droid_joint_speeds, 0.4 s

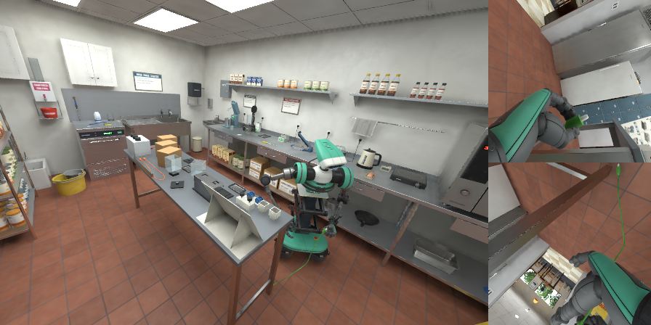R joints 18 76 -73 111 -97 -49 -40, 402 -255 628, 81 45 39, 40 7 -91, 96, tips 15 -13 123, 24 106 124, 6 107 125, -10 40 66, -22 39 60. L joints -4 22 -31 111 32 7 87, 452 -10 696, 38 -90 21, -90 -30 32, 16, tips 16 -29 124, 24 -59 125, 7 -60 125, -11 -43 56, -22 -42 51. Torso joints 118. Base. Camera 1576 -694 1679, -92 -1 -38, -5 99 9

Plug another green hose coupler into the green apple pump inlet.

[-0.11, -0.10, 0.07, -0.13, -0.03, 0.10, 0.06, 0.00, 0.000, 0.000, 0.000, 0.000, 0.000, 0.000, 0.000, 0.000, 0.000, 0.000, 0.000, 0.000, 0.000, 0.000, 0.000, 0.02, 0.00, -0.05, -0.16, 0.07, 0.04, 0.01, 0.99, 0.000, 0.000, 0.000, 0.000, 0.000, 0.000, 0.000, 0.000, 0.000, 0.000, 0.000, 0.000, 0.000, 0.000, 0.000, 0.091, 0.000, 0.000, 0.000]
